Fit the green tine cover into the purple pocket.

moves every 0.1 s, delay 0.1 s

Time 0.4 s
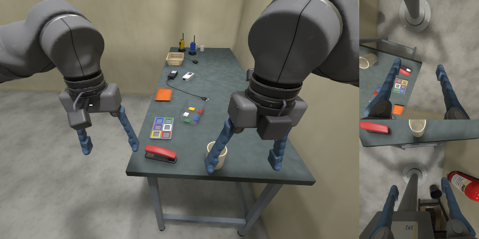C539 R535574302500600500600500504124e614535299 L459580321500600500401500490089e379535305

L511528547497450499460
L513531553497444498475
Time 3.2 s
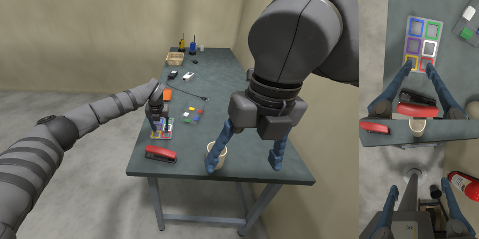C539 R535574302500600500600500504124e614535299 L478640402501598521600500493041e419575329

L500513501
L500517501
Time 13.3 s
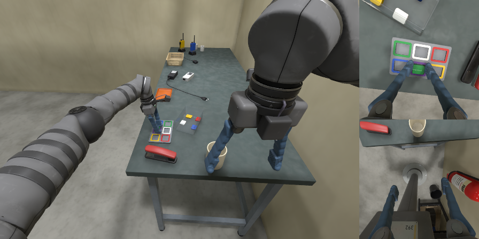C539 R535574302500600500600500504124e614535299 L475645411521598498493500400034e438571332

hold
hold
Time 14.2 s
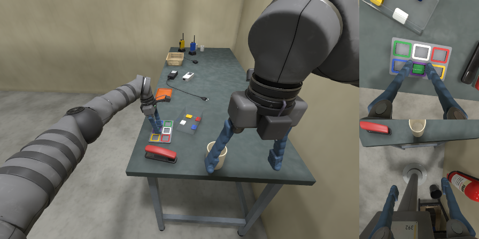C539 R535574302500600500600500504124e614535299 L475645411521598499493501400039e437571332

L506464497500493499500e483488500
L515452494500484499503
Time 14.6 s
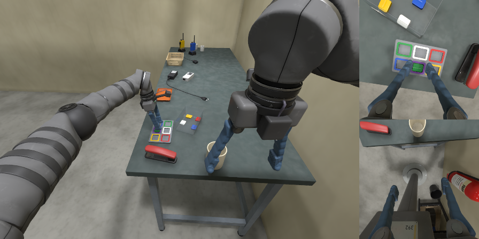C539 R535574302500600500600500504124e614535298 L477637410521598500499500400039e432568332

L548479480501449495500
L553489479501444495500
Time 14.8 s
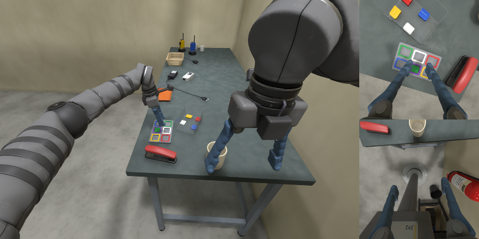C539 R535574302500600500600500504124e614535299 L482630408522597505518501402041e427567332

L554500478502442495500e501522497
L554508479503443495500e514524498
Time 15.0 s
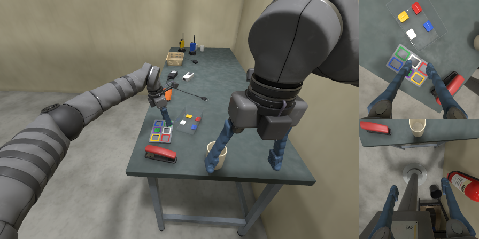C539 R535574302500600500600500504124e614535299 L492628404521597514552501414042e425570331

L545520481503451496500e519527498
L534527486503463497500e519522498
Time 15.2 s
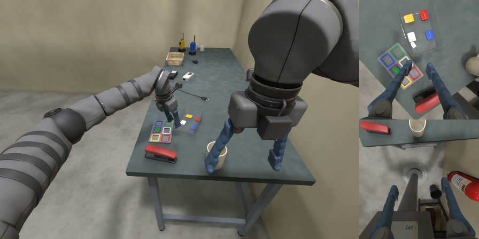C539 R535574302500600500600500504124e614535299 L498629401519596519570501429042e426572331

L522527491502476498500e514514499
L513522495501486499500e509507500
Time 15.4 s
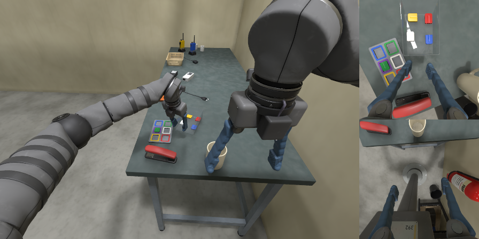C539 R535574302500600500600500504124e614535299 L504632399515596525585500447042e429576330

L507513497e504502500
hold
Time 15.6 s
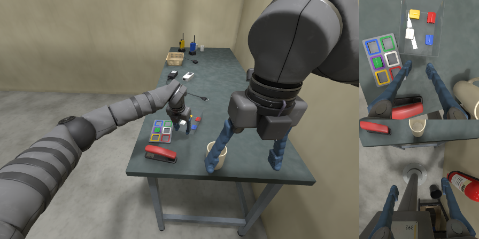C539 R535574302500600500600500504124e614535298 L507637398513595528590500457042e431578330

L500503499500499500500
L500501500
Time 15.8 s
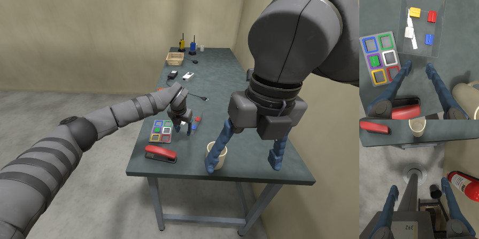C539 R535574302500600500600500504124e614535299 L507638397513595528591500458042e431578330

L500500500
hold
hold
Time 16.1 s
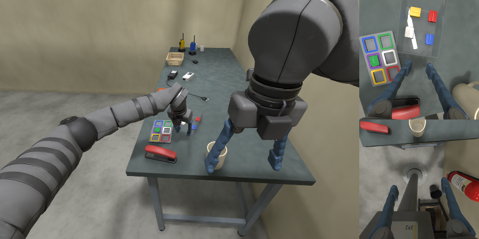C539 R535574302500600500600500504124e614535299 L508638397513595528591500458042e431578330

L502500504
L504500510
L507500518
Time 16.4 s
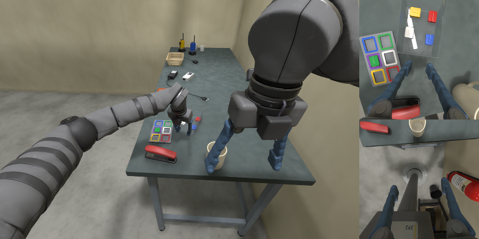C539 R535574302500600500600500504124e614535299 L508638398513595528591500458042e432577330

L509500525
L511499533
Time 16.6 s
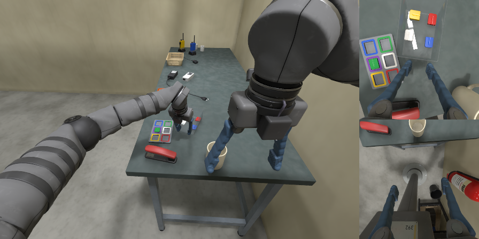C539 R535574302500600500600500504124e614535299 L509638401513595527591500458042e434577331

L512499540
L512499541501499500500
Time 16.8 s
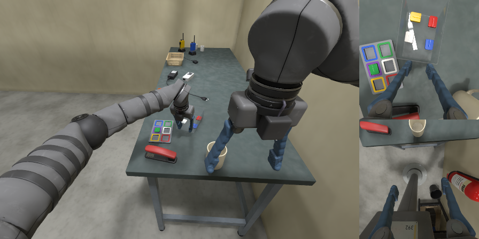C539 R535574302500600500600500504124e614535299 L511638407513595527591500458042e443575331

L510499537
L504496520
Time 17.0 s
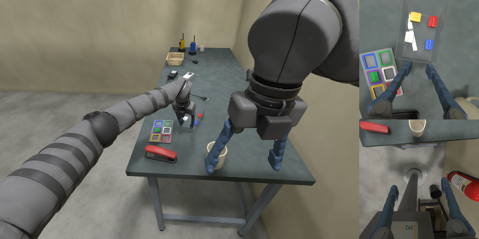C539 R535574302500600500600500504124e614535299 L513638414513595527591500458042e451573331

L497491501
L492481486
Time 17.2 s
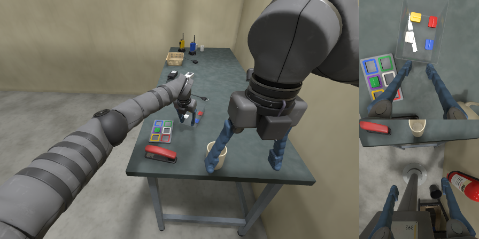C539 R535574302500600500600500504124e614535298 L513637416513595527591500459042e454573331

L489470479
L490461479
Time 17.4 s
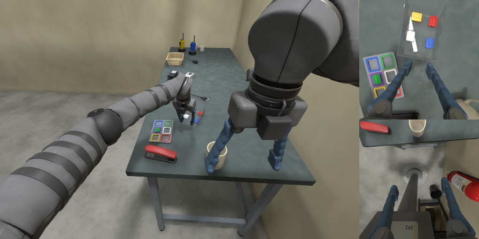C539 R535574302500600500600500504124e614535299 L512635413513595528591500459042e451572332

L492457482
L494463487
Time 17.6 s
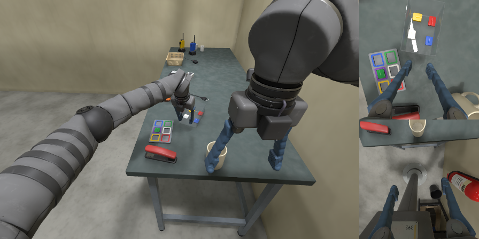C539 R535574302500600500600500504124e614535298 L510627409513595529591501459042e442569333

L497472492
L498483495
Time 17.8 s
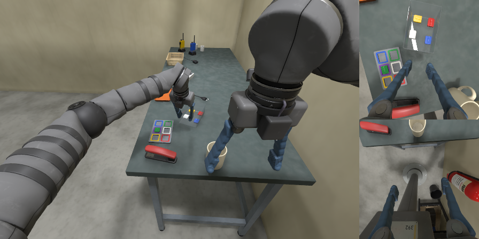C539 R535574302500600500600500504124e614535298 L510621408513595529591500459042e439566333

hold
hold
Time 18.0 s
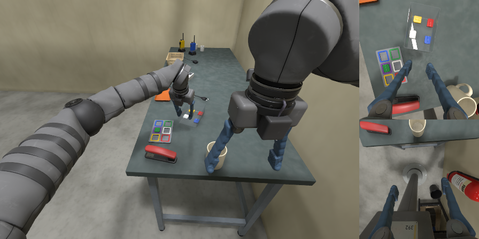C539 R535574302500600500600500504124e614535299 L509620407513595529591500459042e439565333

hold
hold
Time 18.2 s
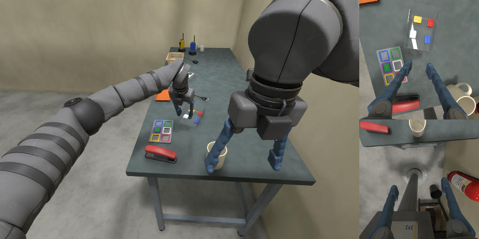C539 R535574302500600500600500504124e614535299 L509619407513595528591500459042e439565333

hold
hold
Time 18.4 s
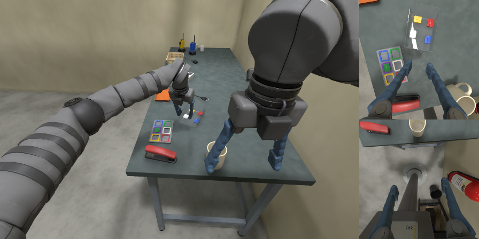C539 R535574302500600500600500504124e614535299 L509619407513595528591500459042e439565333

hold
hold
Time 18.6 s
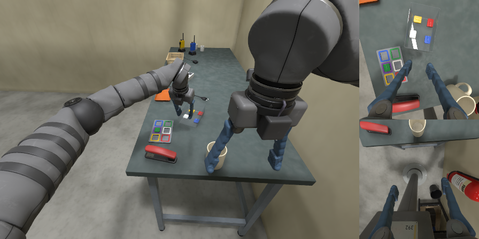C539 R535574302500600500600500504124e614535299 L509619407513595528591500459042e439565333

hold
hold
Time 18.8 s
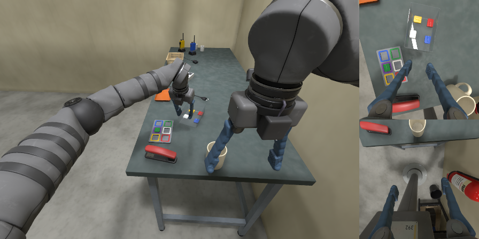C539 R535574302500600500600500504124e614535299 L509619407513595528591500459042e439565333

done
